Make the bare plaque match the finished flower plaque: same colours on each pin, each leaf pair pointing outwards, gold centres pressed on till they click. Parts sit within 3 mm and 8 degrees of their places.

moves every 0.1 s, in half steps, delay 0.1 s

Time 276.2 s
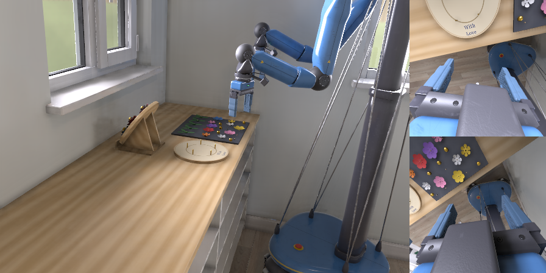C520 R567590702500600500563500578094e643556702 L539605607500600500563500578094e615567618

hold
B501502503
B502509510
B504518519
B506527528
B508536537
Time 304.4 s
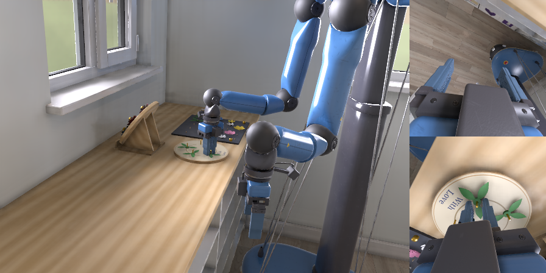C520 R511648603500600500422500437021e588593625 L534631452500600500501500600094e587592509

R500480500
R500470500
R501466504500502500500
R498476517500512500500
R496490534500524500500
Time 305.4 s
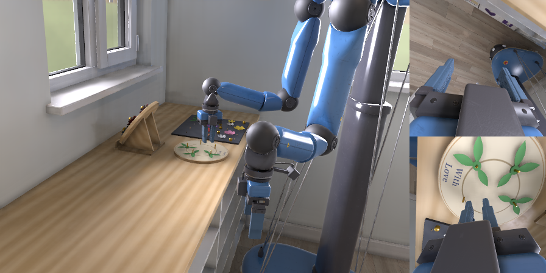C520 R509641625500600500402500482021e588593627 L534631452500600500501500600094e587592509

R489500624502582499500
R487500625502582499500
R488500627502582499500
R488498627503584500500
R488498627503584500500
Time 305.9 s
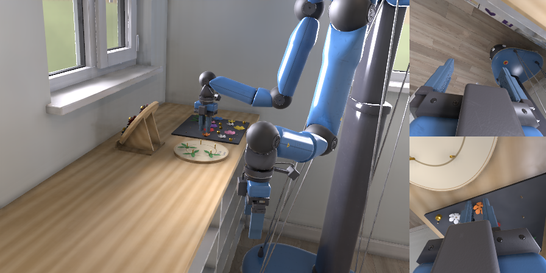C520 R506641659500600499418501557021e580591634 L534631452500600500501500600094e587592509

R489500624503582500500
R489500624500582500500
R487498625500582500500
R488498622503580500500
R490498610503572500500
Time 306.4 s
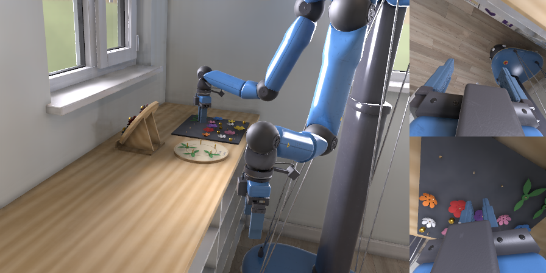C520 R503641693500600499482501598021e567585650 L534631452500600500501500600094e587592509

R493500590502560499500
R494504566502544499500
R494510543501528502500
R497514522501514502500
R499514508
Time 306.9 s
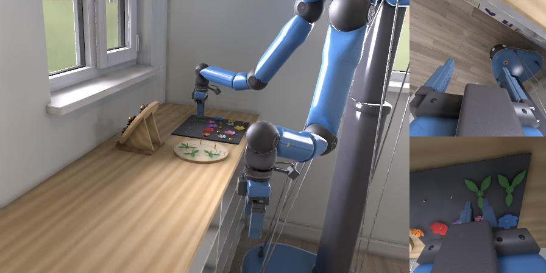C520 R501643712500600499526501597021e561579660 L534631452500600500501500600094e587592509

R500510500
hold
hold
hold
hold
R500512500500502500500
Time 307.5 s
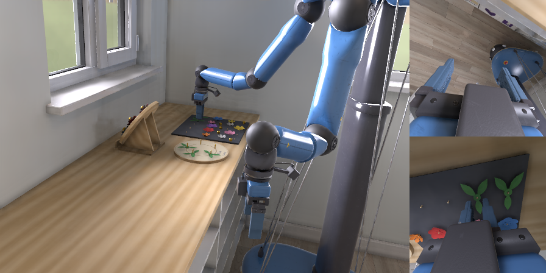C520 R501645713500600500526500596021e561579660 L534631452500600500501500600094e587592509

R500524500
R500522500
R500512500
R500504500
hold
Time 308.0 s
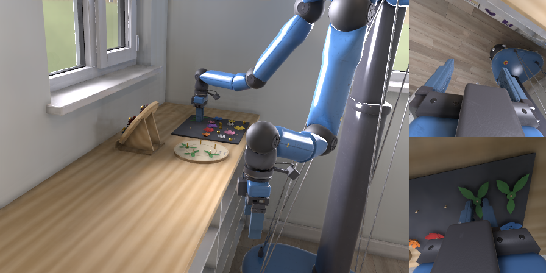C520 R501649713500600500527500596021e560578661 L534631452500600500501500600094e587592509

R502500499500500500491
hold
hold
hold
hold
hold
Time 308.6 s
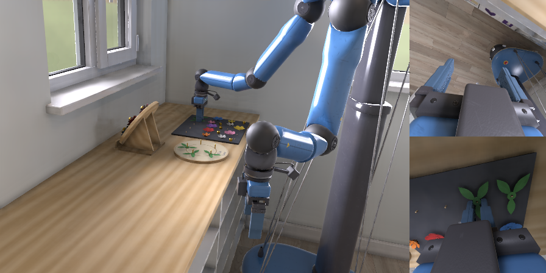C520 R501649713500600500527500596015e560579660 L534631452500600500501500600094e587592509

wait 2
R500490500
R500480497500502500500
R502468486500510500500
R505462471500522500500
R508470453500536500500
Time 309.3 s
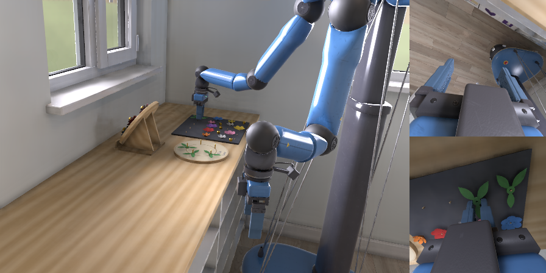C520 R501643710500600500535500594015e562581658 L534631453500600500501500600094e587592509

R510484433500550500500
R511494414500564500500
R514500402499574498500
R515500396499578498500
R515500396498580501500
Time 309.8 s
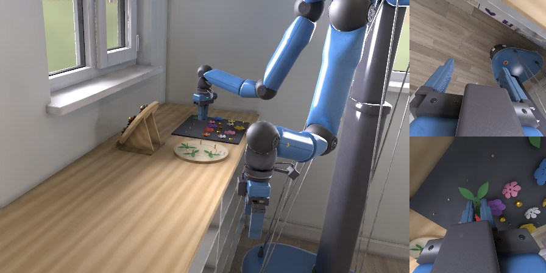C520 R505641686500600501583499556015e572588643 L534631452500600500501500600094e587592509

R516500395498580501500
R516502395497580500500
R515502396500580500500
R515500396500580500500
R515500396498578501500
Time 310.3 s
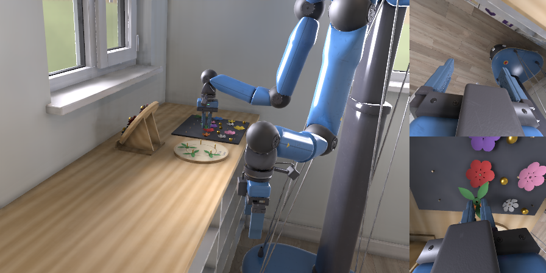C520 R509641657500600501599500483015e584592632 L534631452500600500501500600094e587592509

R515500396497578500500
R515500396497580500500
R516500398498580501500
R514502405498574501500
R511502414498566501500
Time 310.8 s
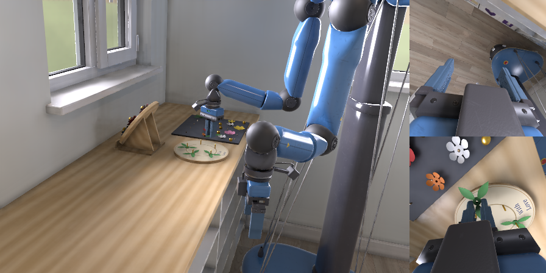C520 R513641630500600501562501422015e593593627 L534631452500600500501500600094e587592509

R509500431497552500500
R506500449497538500500
R503500472500522500500
R500500487500510500500
hold
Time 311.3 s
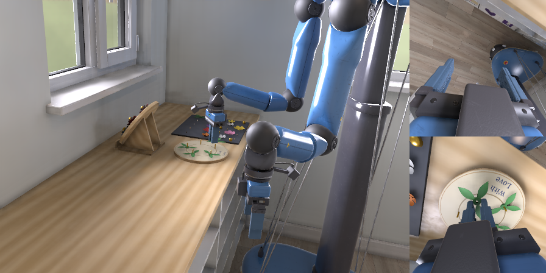C520 R515641618500600501535501406015e594593627 L534631452500600500501500600094e587592509

hold
hold
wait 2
R500506500
R500510500
R501512502
